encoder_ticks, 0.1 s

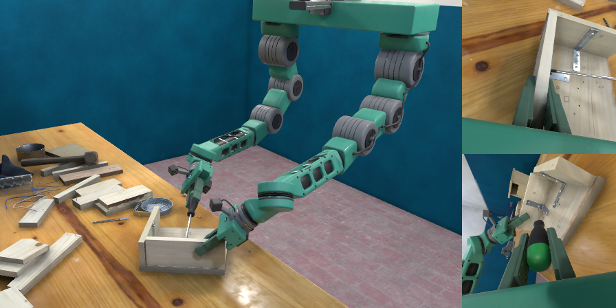R joints -5 -24 60 53 81 -44 173, 614 -47 81, 74 64 -22, 23 -55 -81, 27. L joints 2 35 32 20 64 -70 133, 749 117 61, 50 -59 -64, -76 -64 0, 14. Torso joints 255. Base. Camera 1410 844 692, -68 -64 -36, -69 73 2
1994,1780,2726,2650,2973,1551,4012,27,2071,2446,2409,2275,2772,1256,3563,14,255,0,0,2048

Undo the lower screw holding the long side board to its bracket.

1991,1790,2719,2647,2978,1558,3998,1,2071,2450,2407,2273,2780,1247,3556,0,255,0,0,2048
